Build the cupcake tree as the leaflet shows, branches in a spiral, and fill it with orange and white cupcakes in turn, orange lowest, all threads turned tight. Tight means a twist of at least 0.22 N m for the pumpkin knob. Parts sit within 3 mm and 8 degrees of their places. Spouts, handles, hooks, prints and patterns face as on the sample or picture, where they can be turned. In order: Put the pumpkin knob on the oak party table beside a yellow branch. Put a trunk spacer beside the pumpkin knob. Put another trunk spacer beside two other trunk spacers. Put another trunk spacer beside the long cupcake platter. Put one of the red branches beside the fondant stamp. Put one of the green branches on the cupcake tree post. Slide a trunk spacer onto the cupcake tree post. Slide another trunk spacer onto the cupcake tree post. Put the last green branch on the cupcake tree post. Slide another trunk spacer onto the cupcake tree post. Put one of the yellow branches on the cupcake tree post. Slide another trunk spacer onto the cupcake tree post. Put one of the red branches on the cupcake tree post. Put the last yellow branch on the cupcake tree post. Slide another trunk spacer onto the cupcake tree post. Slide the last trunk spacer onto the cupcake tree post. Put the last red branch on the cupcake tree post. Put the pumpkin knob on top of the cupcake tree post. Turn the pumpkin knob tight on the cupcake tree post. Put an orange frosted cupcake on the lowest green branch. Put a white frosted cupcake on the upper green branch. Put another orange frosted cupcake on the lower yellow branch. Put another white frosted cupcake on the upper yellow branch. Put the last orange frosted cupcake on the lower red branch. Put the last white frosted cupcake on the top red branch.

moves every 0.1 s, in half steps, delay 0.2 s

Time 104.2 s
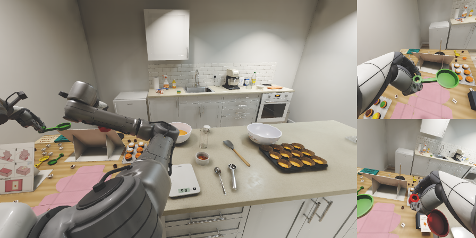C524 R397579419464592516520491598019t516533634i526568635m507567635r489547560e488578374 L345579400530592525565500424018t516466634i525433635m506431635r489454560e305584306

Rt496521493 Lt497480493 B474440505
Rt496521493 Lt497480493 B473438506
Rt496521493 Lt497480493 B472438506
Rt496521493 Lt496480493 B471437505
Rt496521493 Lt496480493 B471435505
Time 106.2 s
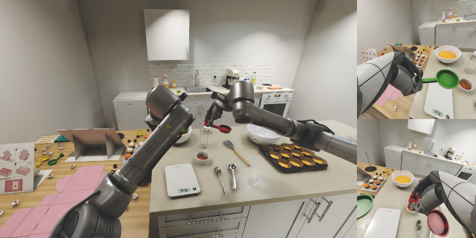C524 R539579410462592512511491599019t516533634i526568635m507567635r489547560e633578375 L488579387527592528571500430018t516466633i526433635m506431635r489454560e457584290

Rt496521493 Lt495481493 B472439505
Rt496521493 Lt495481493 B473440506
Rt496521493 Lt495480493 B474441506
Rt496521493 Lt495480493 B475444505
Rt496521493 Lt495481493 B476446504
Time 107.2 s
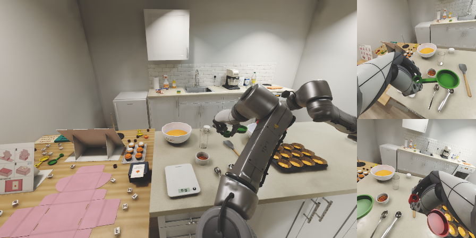C524 R600579411462592511507491599019t516533634i526568635m507567635r489547560e698578379 L550579385526592529574500433018t516466633i526433635m506431635r489454560e525584287

Rt496521493 Lt495481494 B483460504
Rt496521493m500491496 Lt495480493 B483463503
Rt496521493 Lt495480493 B484466503
Rt496521493 Lt494480493 B486469503
Rt496521493m499492496 Lt494480493 B488472503
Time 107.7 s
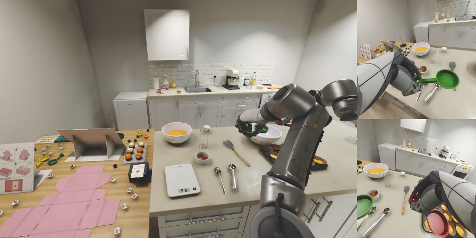C524 R625579412462592510505491599019t516533634i526568635m507567635r489547560e721578381 L576579385526592529575500434018t516467633i526433635m506431635r489454560e549584287

Rt496521493 Lt494480493 B489475502
Rt496521493 Lt494480493 B490478502
Rt496521493 Lt494480493 B492481502
Rt496521493 Lt494480493 B493485501
Rt496521493 Lt494480493 B494488501
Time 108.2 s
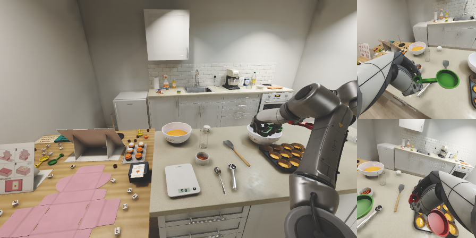C524 R639579412462592510504491600019t516533634i526568635m507567635r489547560e736578383 L590579385525592530576500435018t516467633i526433635m506431635r489454560e565584287

Rt496521493 Lt494480493 B496491501
Rt496521493 Lt494480493 B498495501
Rt496521493 Lt494480493
Rt496521493 Lt494480493 B499498500
Rt496521493 Lt494480493 B497496501
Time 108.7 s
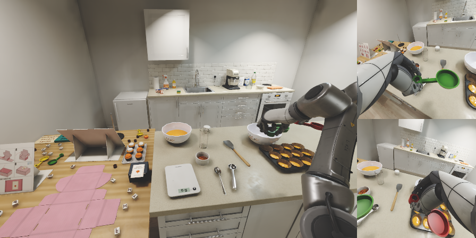C524 R646579412461592510504491600019t516533634i526568635m507567635r489547560e742578383 L597579385525592530576500435018t516467633i526433635m506431635r489454560e572584287

Rt496521493 Lt494480493m500511495 B495493503
Rt496521493 Lt494480493 B494490504
Rt496521493 Lt494480493 B492487505
Rt496521493 Lt494480493m500510496 B489485507
Rt496521493 Lt494480493 B488482508
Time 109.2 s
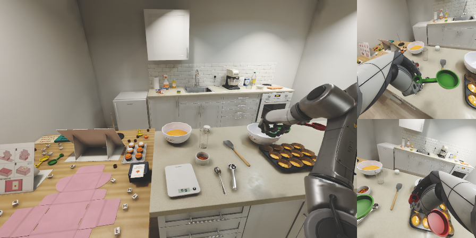C524 R647579411462592510503491600019t516533634i526568635m507567635r489547560e744578383 L599579384525592530576500436018t516467633i526433635m507431635r489454560e575584286

Rt496521493 Lt494480493 B486480509
Rt496521493 Lt494480493 B484477510
Rt497521493m499491496 Lt494480493 B483474510
Rt497521493 Lt494480493 B481471512
Rt497521493 Lt494480493 B479469513
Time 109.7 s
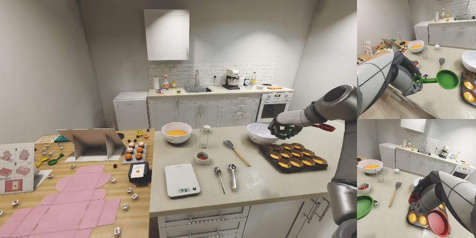C524 R654579409461592508500491600019t516533634i526568635m507567635r489547560e752578383 L607579380524592531578500438018t516467633i526433635m507431635r489454560e586584280

Rt497521493 Lt494480493 B477466514
Rt496521493 Lt494480493 B476464515
Rt496521493 Lt494480493 B475462516
Rt496521493 Lt494480493 B473460517
Rt496521493 Lt494480493 B472458518
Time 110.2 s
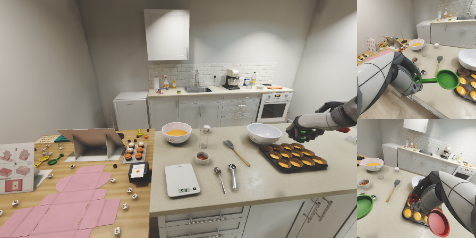C524 R666579405461592507496491600019t516533634i526568635m507567635r489547560e766578384 L620579374523592532581500442018t516467633i526433635m507431635r489454560e606584273

Rt496521493 Lt494480493 B471456518
Rt496521493 Lt494480493 B469453519
Rt496521493 Lt494480493 B468451520
Rt496521493 Lt494480493 B467450521
Rt496521493 Lt494480493 B465448522
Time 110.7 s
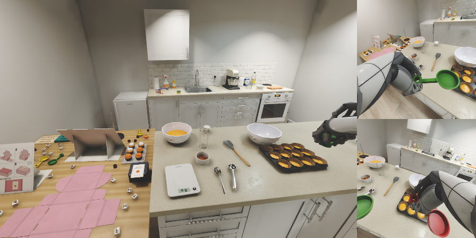C524 R682579400461592504489491599019t516533634i526568635m507567635r489547560e785578386 L639579366521592533585500447018t516467633i526433635m507431635r489454560e632584264

Rt496521493 Lt494480493 B465447522
Rt496521493 Lt494480493 B464444523
Rt496521493 Lt493480493 B463443523
Rt496521493 Lt493480493 B462442524
Rt496521493 Lt493480493 B462441525
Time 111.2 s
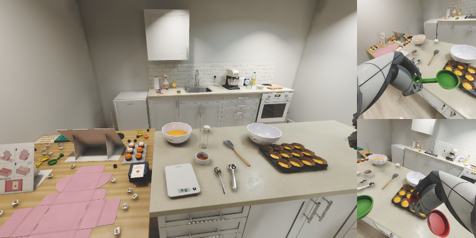C524 R706579395461592500480491598019t516533634i526568635m507567635r489547560e807578390 L666579357518592535589500455018t516467633i526433635m507431635r489454560e666584256

Rt496521493 Lt493480493 B461440525
Rt496521493 Lt493480493 B460440525
Rt496521493 Lt493480493 B460439525
Rt496521493 Lt493480493 B460438525
Rt496521493 Lt493480493 B459437526
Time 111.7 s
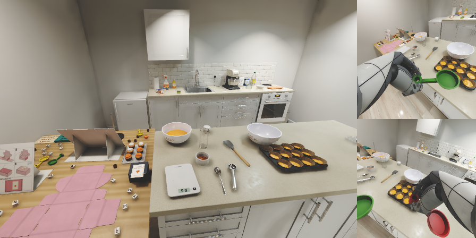C524 R728579393461592497472491595019t516533634i526568635m507567635r489547560e832578397 L691579351515592536593500463018t516467633i526433635m507431635r489454560e704584250

Rt496521493 Lt493480493 B459438526
Rt496521493 Lt493480493 B459438526
Rt496521493 Lt493480493 B459436526
Rt496521493 Lt493480493 B459436527
Rt496521493 Lt493480493 B459437527
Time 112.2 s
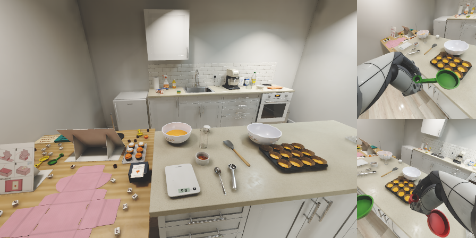C524 R757579392461592493461491592019t516533634i526568635m507567635r489547560e857578407 L725579347510592538596500473018t516467633i526433635m507431635r489454560e744584247

Rt496521493 Lt493480493 B459437526
Rt496521493 Lt493480493 B460438525
Rt496521493 Lt493480493 B459438526
Rt496521493 Lt493480493 B460440525
Rt496521493 Lt493480493 B461440525
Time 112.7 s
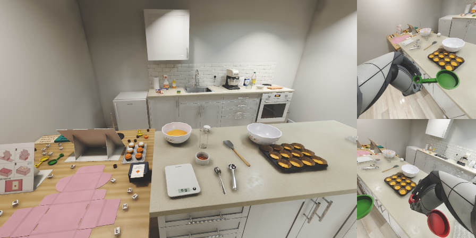C524 R783579395462592489452491587019t516533634i526568635m507567635r489547560e881578420 L756579347507592539599500483018t516467633i526433635m507431635r489454560e785584249

Rt496521493 Lt493480493 B462441524
Rt496521493 Lt493480493 B462442524
Rt496521493 Lt493480493 B463443524
Rt496521493 Lt493480493 B463444523
Rt496521493 Lt493480493 B464446522
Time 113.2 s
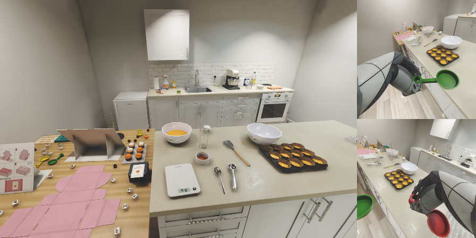C524 R808579400463592485444491582019t516533634i526568635m507567635r489547560e903578434 L785579349503592539600500493018t516467633i526433635m507431635r489454560e823584255

Rt496521493 Lt493480493 B465447522
Rt496521493 Lt493480493 B467449522
Rt496521493 Lt493480493 B468451521
Rt496521493 Lt493480493 B469453519
Rt496521493 Lt493480493 B470455518
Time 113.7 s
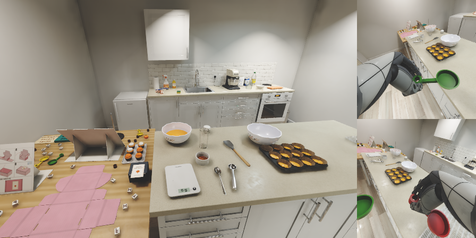C524 R829579406465592482437491577019t516533634i526568635m507567635r489547560e921578448 L811579353499592539600500502018t516467633i526433635m507431635r489454560e857584263

Rt496521493 Lt493480493 B471456518
Rt496521493 Lt493480493 B472458518
Rt496521493 Lt493480493 B474461517
Rt496521493 Lt493480493 B476463515
Rt496521493 Lt493480493 B477466514
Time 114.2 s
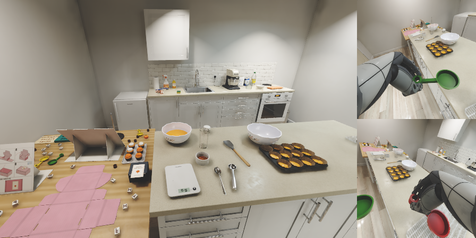C524 R847579412466592479432491573019t516533634i526568635m507567635r489547560e935578461 L832579359497592539600500509018t516467633i526433635m507431635r489454560e885584272

Rt496521493 Lt493480493 B478468514
Rt496521493 Lt493480493 B480471512
Rt495521493 Lt493481493 B482473511
Rt495521493 Lt493481493 B484476510
Rt495521493 Lt493480493 B486478509
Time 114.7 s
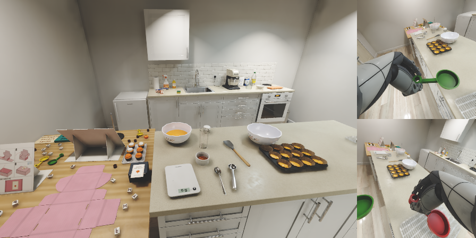C524 R860579418467592478428491569019t516533634i526568635m507567635r489547560e945578472 L848579364494592539599500514018t516467633i526433635m507431635r489454560e905584280

Rt495521493 Lt493480493 B487481508
Rt495521493 Lt493480494 B489484507
Rt495521493 Lt493481494 B491487506
Rt495521493 Lt493480493 B493489505
Rt495521493 Lt493480493 B495492503
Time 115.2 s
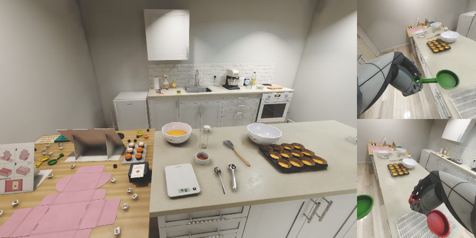C524 R867579422468592476426491566019t516533634i526568635m507567635r489547560e951578478 L857579368493592538598500517018t516467633i526433635m507431635r489454560e918584286

Rt495521493 Lt493480493 B497495502
Rt495521493 Lt493480493
Rt495521493 Lt493480493 B499497501
Rt495521493 Lt493480493 B498493503
Rt495521493 Lt493480493 B496487506
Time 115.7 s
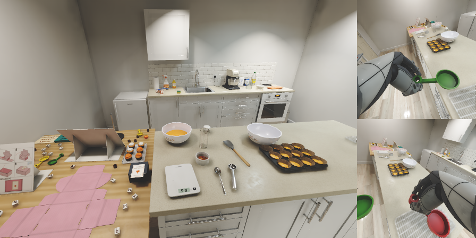C524 R870579424468592476425491565019t516533634i526568635m507567635r489547560e953578481 L861579369493592538598500519018t516467633i526433635m507431635r489454560e922584288

Rt495521493 Lt493480493 B495480509
Rt495521493 Lt493480493 B494474511
Rt495521493 Lt493480493 B493469513
Rt495521493 Lt493480493 B491463516
Rt495521493 Lt493480493 B490458518
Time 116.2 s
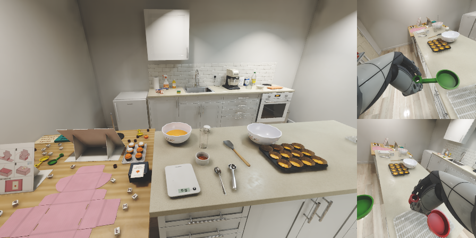C524 R872579426469592476423491563019t516533634i526568635m507567635r489547560e954578487 L864579371492592538598500521018t516467633i526433635m507431635r489454560e927584293

Rt495521493 Lt493480493 B489454520
Rt495521493 Lt493480493 B489449522
Rt495521493 Lt493480493 B488445524
Rt495521493 Lt493480493 B487441526
Rt495521493 Lt493480493i498508497 B486438527
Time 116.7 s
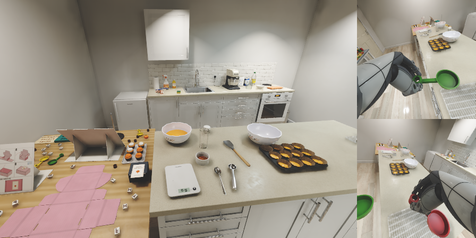C524 R877579437471592473419491558019t516533634i526568635m507567635r489547560e954578502 L873579381489592538596500528018t516467633i526433635m507431635r489454560e942584307

Rt495521493 Lt493480493 B485435528
Rt495521493 Lt493480493 B485433529
Rt495521493 Lt493480493i498508498 B485431529
Rt495521493 Lt493480493 B485430530
Rt495521493 Lt493480493 B485430530
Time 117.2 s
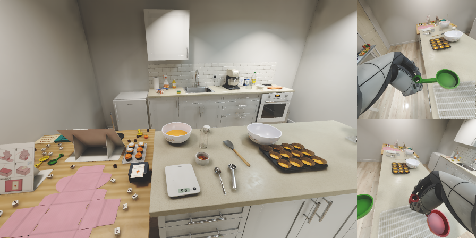C524 R883579453474592470413491549019t516533634i526568635m507567635r489547560e953578526 L885579397485592536592500538018t516467633i526433635m507431635r489454560e961584330

Rt495521493 Lt493480493 B484430530
Rt495521493 Lt493480493 B484430530
Rt495521493 Lt493480493 B485431530
Rt495521493 Lt493480493 B485432530
Rt495521493 Lt493480493 B486435529
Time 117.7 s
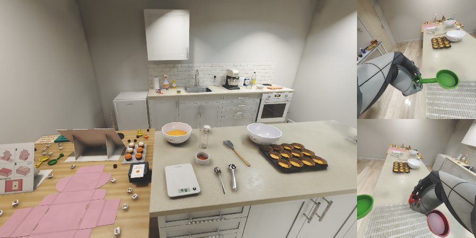C524 R887579471478592467408491538019t516533634i526568635m507567635r489547560e948578551 L896579416481592534587500549018t516467633i525433635m507431635r489454560e979584358

Rt495521493 Lt493480493 B486438527
Rt495521493 Lt493480493 B487440525
Rt495521493 Lt493480493 B487443524
Rt495521493m500492496 Lt493480493 B488448523
Rt495521493 Lt492480493 B489453521
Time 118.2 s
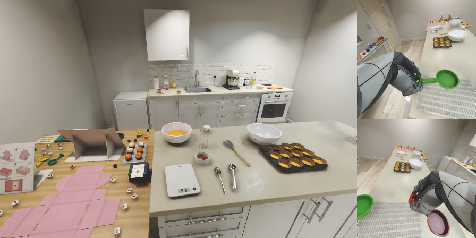C524 R889579488481592465405491528019t516533634i526568635m507567635r489547560e941578574 L904579434478592532582500558018t516467633i525433635m507431635r489454560e993584386

Rt495521493 Lt492480493 B490458518
Rt495521493 Lt492480493 B491462516
Rt495521493 Lt492480493 B493468514
Rt495521493 Lt492480493 B494474512
Rt495521493 Lt492481493 B495479509
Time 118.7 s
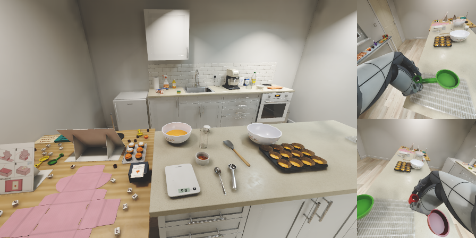C524 R890579499484592464403491522019t516533634i526568635m507567635r489547560e935578590 L908579447475592530577500563018t516467633i525433635m507431635r489454560e999584406

Rt495521493 Lt492481493 B496485506
Rt495521493 Lt492481493 B498492504
Rt495521493 Lt492480493 B499496502
Rt495521493 Lt492481493 B499496502
Rt495521493 Lt492481493 B498491504
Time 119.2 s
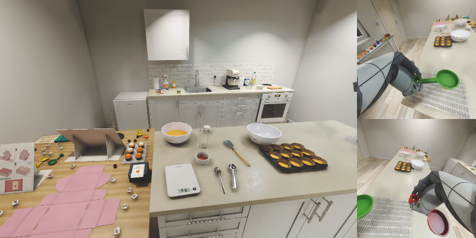C524 R890579505485592463402491518019t516533634i526568635m507567635r489547560e932578596 L910579454474592529575500566018t516467633i525433635m507431635r489454560e999584415

Rt495521493 Lt492481493 B496484506
Rt495521493 Lt492481493 B495478509
Rt495521493 Lt492481493 B494473512
Rt495521493 Lt492481493 B492467514
Rt495521493 Lt492481493 B491461516
